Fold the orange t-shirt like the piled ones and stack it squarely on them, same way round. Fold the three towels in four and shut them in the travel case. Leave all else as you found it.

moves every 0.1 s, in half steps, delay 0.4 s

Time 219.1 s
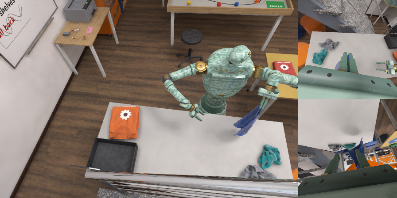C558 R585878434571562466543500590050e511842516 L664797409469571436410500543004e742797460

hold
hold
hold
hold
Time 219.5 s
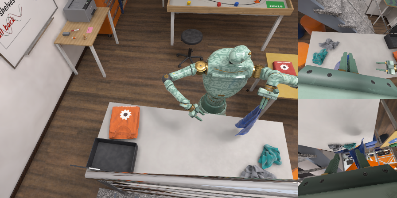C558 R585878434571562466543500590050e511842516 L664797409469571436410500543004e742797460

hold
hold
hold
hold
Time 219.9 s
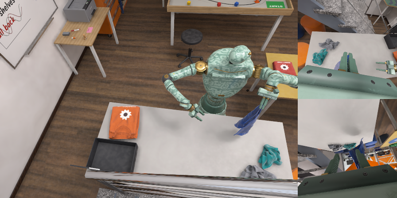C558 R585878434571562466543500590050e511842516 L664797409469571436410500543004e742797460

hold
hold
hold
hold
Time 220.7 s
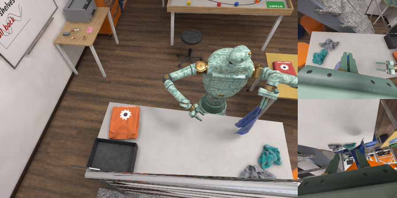C558 R585878434571562466543500590050e511842516 L664797409469571436410500543004e742797460

hold
hold
hold
hold
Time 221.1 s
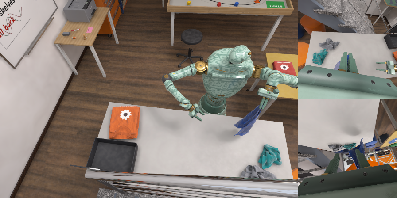C558 R585878434571562466543500590050e511842516 L664797409469571436410500543004e742797460

hold
hold
hold
hold
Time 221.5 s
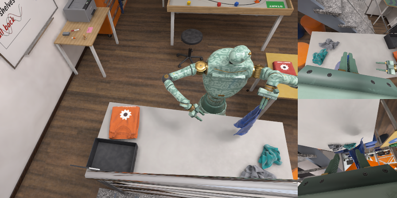C558 R585878434571562466543500590050e511842516 L664797409469571436410500543004e742797460

hold
hold
hold
hold
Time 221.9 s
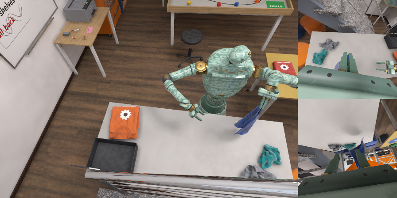C558 R585878434571562466543500590050e511842516 L664797409469571436410500543004e742797460

hold
hold
hold
hold
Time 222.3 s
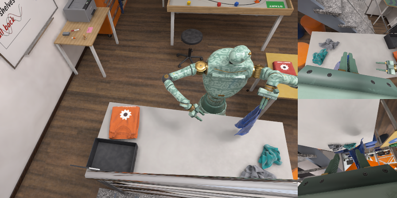C558 R585878434571562466543500590050e511842516 L664797409469571436410500543004e742797460

R502500501498500499540 L497500501500510500500
R502500501499500497540 L497500501499522502500
R500500500499500497538 L498500499498526503500
R500500500 L498502499498526503500
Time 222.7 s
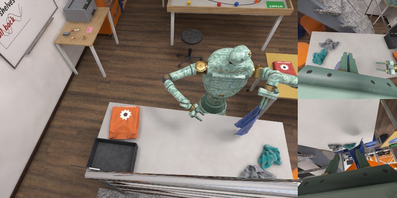C558 R585878434571562466543500590050e511842516 L664797409469571436410500543004e742797460

R499502502498500499500 L496502499499526502500
R499502502498500496500 L494500501499526502500
L497500501499526502500
L497502501499524502500
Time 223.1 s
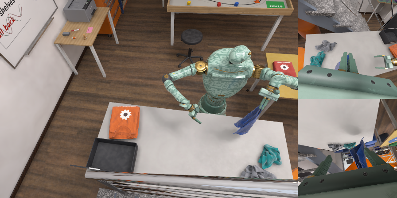C558 R585878434572561466543500590100e511843517 L664798409459570441417499556004e743800459

R502500501499500497500 L497502501499524504500
R501502503 L497500501499526504500
R499502502499500497500 L496500499499526502500
R500500500497500498500 L494502501499526502500
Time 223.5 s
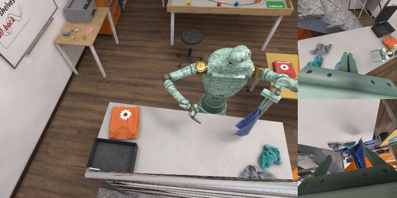C558 R585878434573559465543500590100e511843517 L663798408448569449429499570004e745805457

R500500500 L496502499499526502500
R501502503499500497500 L497502501499526502500
R501502503499500497500 L497500501498524503500
R500500500499500497500 L497500501498524503500
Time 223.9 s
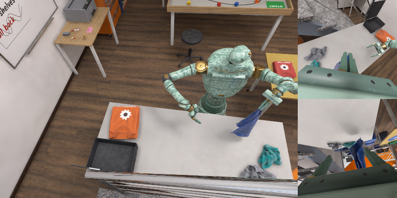C558 R585878434574557465543500590100e511844518 L662798408438567459443498582004e745809455

R500500500499500497500 L497500501499526502500
L497502501499526502500
R500500500497500498500 L494500501501526503500
R500500500 L496500499501524503500
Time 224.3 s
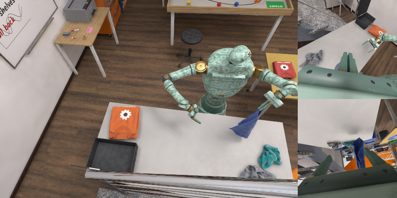C558 R585879434575556464543500590100e511844518 L662799408431566470459498591004e744813453

R501502503499500497500 L496500499499524502500
R501502503499500497500 L497502501498526503500
R499502502499500497500 L497502501498526503500
R500500500499500497500 L497502501499526502500
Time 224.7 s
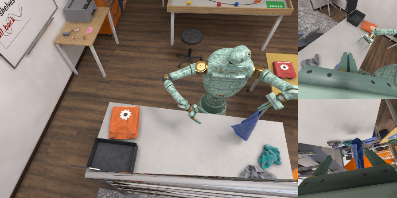C558 R585879434576554463543500590100e511845519 L661799408425564484477498597004e741815451

R500500500499500497500 L497500501499524502500
R502500501497500498500 L494500501499524502500
R502500501497500498500 L497500501499526502500
L497498501499524502500e466500489
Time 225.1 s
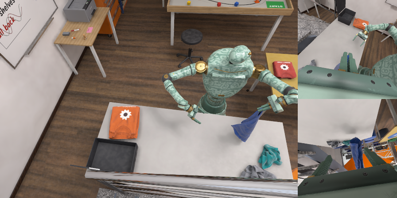C558 R585880434577552463543500590100e511845519 L660800407422563497495499600004e738816449

R499500502501500498500 L497498501499514502500
hold
hold
hold
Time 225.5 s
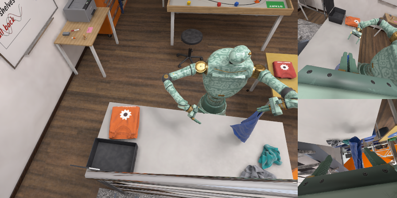C558 R585880434578550463543500590100e511846520 L659800407422562511514499599004e732815447

hold
R500500500
hold
hold
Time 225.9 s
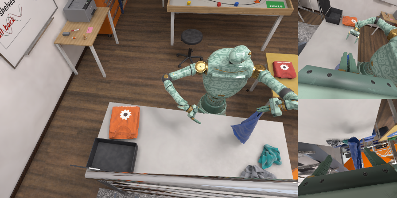C558 R585880434578550463543500590100e511846520 L659800407422561514518500598004e729815446

hold
hold
hold
hold
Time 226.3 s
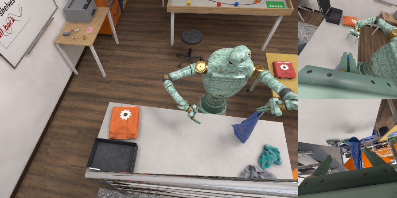C558 R585880434578550463543500590100e511846520 L659800407422561514518500598004e729815446

L501500503500502500500
hold
hold
L500498500
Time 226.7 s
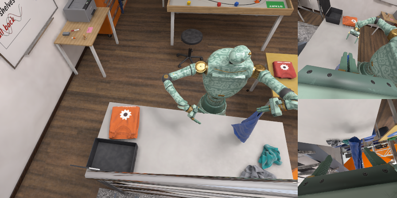C558 R585880434578550463543500590100e511846520 L659800407422561514518500598004e729815446

hold
hold
hold
hold
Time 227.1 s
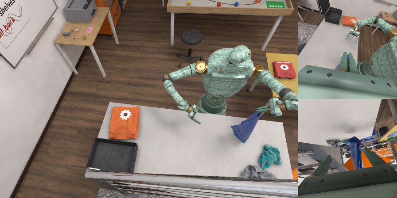C558 R585880434578550463543500590100e511846520 L659800407422561515518500598004e729815446

hold
hold
hold
hold
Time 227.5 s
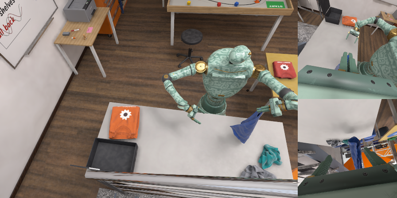C558 R585880434578550463543500590100e511846520 L659800407422561515518500598004e729815446

hold
hold
hold
R516504501498506499460 L501500503500490500500
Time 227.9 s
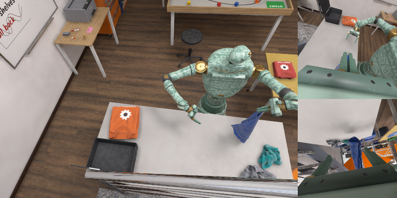C558 R585880434578550463543500590100e511846520 L659800407422561515518500598004e729815446

R531506501497512498500 L501500503500480500500
R538508504498514496500 L502498501500476500500
R538508504498514496500 L502498501501476498500
R537508503496514495500 L500498500499476497500
R535506502495514497500 L500498500498476499500
R535508505497514498500 L501498503500476500500
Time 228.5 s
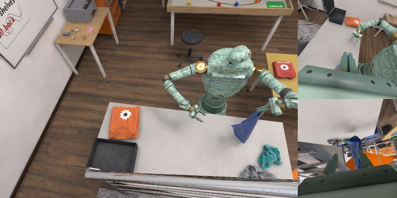C558 R589881434576549458548500588060e511846520 L659800407421561508509500600004e731817446

R537508503498514496500e504496483 L502498501500476500500
R537508503498514496500 L502500501501476498500
R537508503497512498500 L499500502501476498500
R537508503497514498500 L499498502500478500500
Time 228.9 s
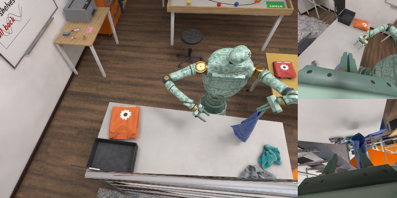C558 R596883434573546449557501582060e511847518 L659800407422562494492500600004e736818448

R537508503498514496500 L501496503500478500500
R535506502496516495500 L502498501501476498500
R535506502496516495500 L502500501501476498500
R535508502498516496500 L499498502498476499500
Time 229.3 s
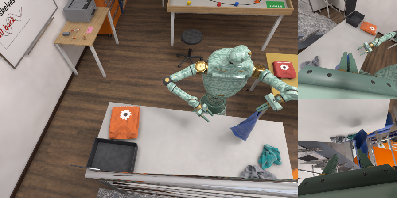C558 R604885434569544442564501576060e513849515 L659800407425563481475499597004e740818450

R535508502497514498500 L500498500498476499500
R535508502497514498500 L502498501501476498500
R533506501498514496500 L502498501501478498500
R521504502498510496500 L501498503500486500500
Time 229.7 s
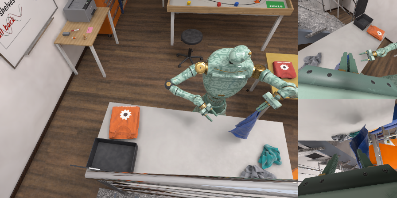C558 R612887435563540434573500569060e517861513 L659800407430564468458499591004e742816451

R508502503
hold
hold
hold
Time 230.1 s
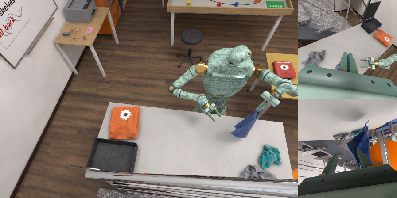C558 R619889435557538427579500561060e524873510 L659800407436564457444500583004e743814453

hold
hold
hold
hold
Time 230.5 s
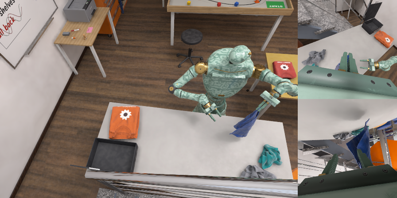C558 R619889435556537426580500561060e525875511 L659800407436564457443500583004e744813453

hold
hold
hold
hold
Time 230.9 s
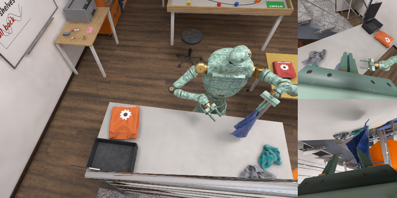C558 R619889435556537426579500561060e525875510 L659800407436564457444500583004e744813453

hold
hold
hold
hold
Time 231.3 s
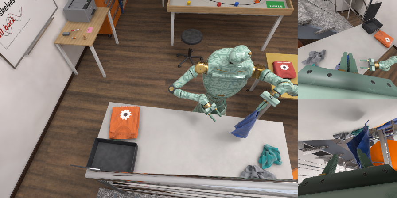C558 R619889435556537426579500561060e525875510 L659800407436564457444500583004e744813453

hold
hold
hold
hold
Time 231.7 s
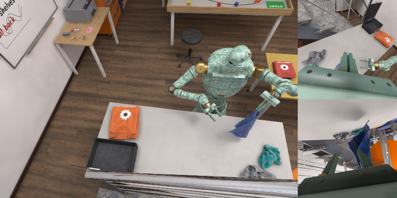C558 R619889435556537426579500561060e525875510 L659800407436564457444500583004e744813453

hold
hold
hold
hold
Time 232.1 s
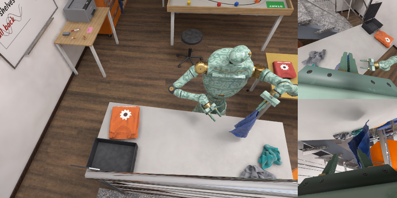C558 R619889435556537426579500561060e525875510 L659800407436564457444500583004e744813453

hold
hold
hold
hold
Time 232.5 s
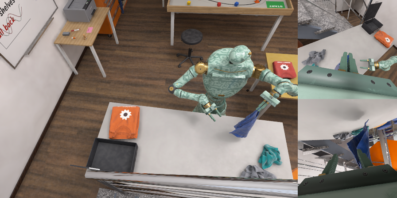C558 R619889435556537426579500561060e525875510 L659800407436564457444500583004e744813453

hold
hold
hold
hold
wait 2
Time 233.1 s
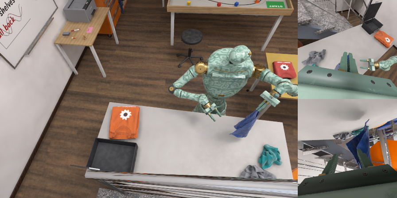C558 R619889435556537426579500561060e525875510 L659800407436564457444500583004e744813453

hold
hold
hold
hold
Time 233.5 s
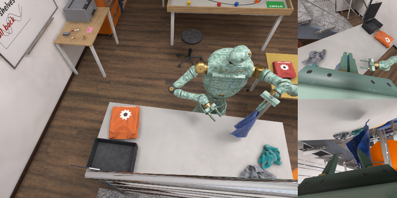C558 R619889435556537426579500561060e525875510 L659800407436564457444500583004e744813453

R512500482
R527502463500498500500e522504457
R535504456500496500500e529504450
R533504455
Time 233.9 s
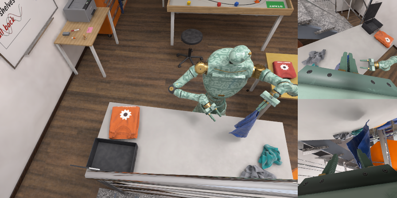C558 R619889435556537426579500561060e525875510 L659800407436564457444500583004e744813453

R532504456500498500500 L499498502
R531502458500498500500
R532502456
R530504460500498500500
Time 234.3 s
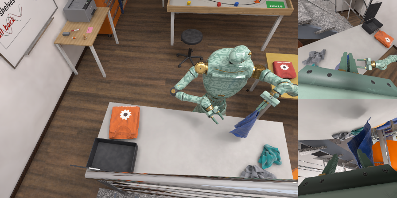C558 R624890427558537427578500562060e529876504 L659800407436564457444499583004e744813453

R517502475
R506500492
hold
hold
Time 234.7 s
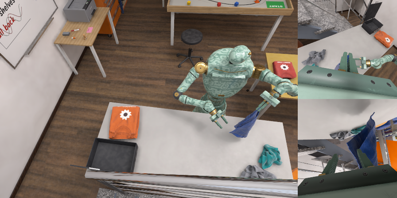C558 R631891418558537428578500563060e536877495 L659800407436564457444500583004e744813453

hold
hold
hold
hold
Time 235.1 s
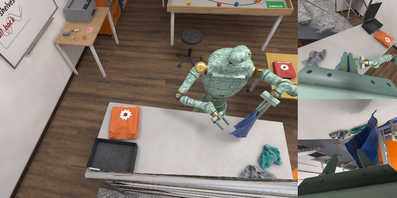C558 R633891416559537428577500563060e538877492 L659800407436564457444500583004e744813453

hold
hold
hold
hold
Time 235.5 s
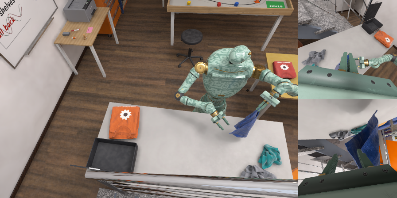C558 R633891416559537428577500563060e538877492 L659800407436564457444500583004e744813453

hold
hold
hold
R500500500500496500490
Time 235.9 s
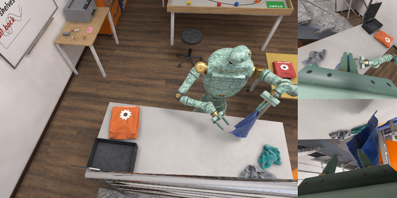C558 R633891416559537428577500563060e538877492 L659800407436564457444500583004e744813453

R505502496498484499500
R508504491497472498500
R509506487496466495500
R511504488496464495500
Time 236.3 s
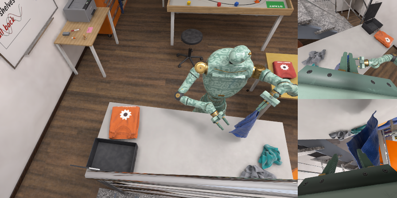C558 R633891416559537428577500564057e538877492 L659800407436564457444500583004e744813453

R509504489496466495500
R506504487496468495500
R508504484498480496500
R514504483500492500500
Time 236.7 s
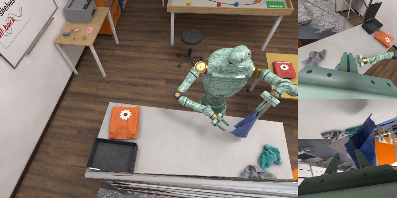C558 R635892413573534441563500578050e536869489 L659800407436564457444500583004e744813453

R523510491
R524508490
R527508489
R527508489
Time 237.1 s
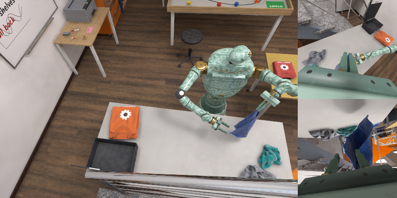C558 R636893410583530454548500588050e538846477 L659800407436564457444500583004e744813453

R517506492
hold
hold
hold
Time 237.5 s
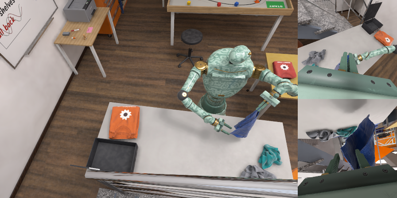C558 R642895407584531455548500588050e543846473 L659800407436564457444500583004e744813453

R507502493500500500490
R516504484
R518506481
R515506481
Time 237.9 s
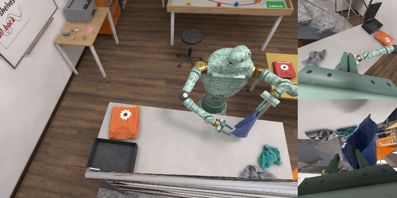C558 R643896406584531455548500588050e545847472 L659800407436564457444500583004e744813453

R509502489
R502500497
hold
R500500500500500500475
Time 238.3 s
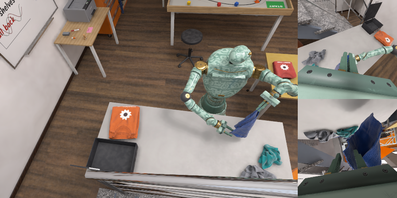C558 R646897403584531455548500588040e549847469 L659800407436564457444500583004e744813453

hold
hold
hold
R499498502500500500493
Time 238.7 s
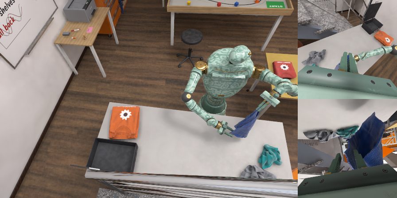C558 R647897402584531455548500588035e551847468 L659800407436564457444500583004e744813453

R499498502500500500493
R499498502500500500495
hold
hold
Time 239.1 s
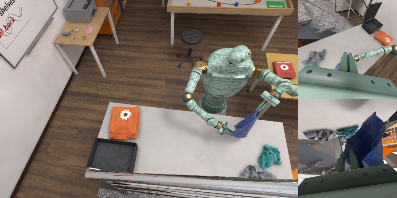C558 R647897402584531455548500588005e551847468 L659800407436564457444500583004e744813453

R502500501
hold
hold
hold
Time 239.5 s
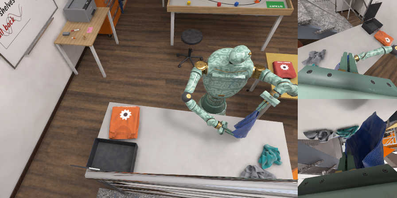C558 R646897402584531455548500588003e551846468 L659800407436564457444500583004e744813453

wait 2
R478490507502498504500 L509500501499504497500
R457482514502496508500 L519502501501510496500
R448476516503494509500 L521504502501512496500
R448476516503494509500 L521504502501512496500
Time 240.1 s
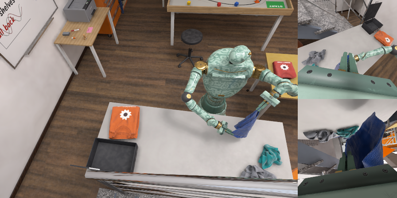C558 R647897402584531455548500588003e551847468 L659800407436564457444500583004e744813453

R449472514503494509500 L520506499501512496500
R451472515504494512500 L519508501501514496500
R453472516504494512500 L516508501501512496500
R453470516505494511500 L517510500501512496500
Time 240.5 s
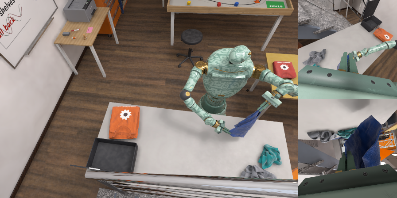C558 R640894404583535457546501589003e547838469 L662801407436566461448501586004e745814453

R454468515503494509500e491442520 L516512501501512496500
R454468515503494509500e489448524 L516512501502512497500
R456468516503494509500e493452522 L513512502503512495500
R458466515505494511500e496448524 L512512501502514494500
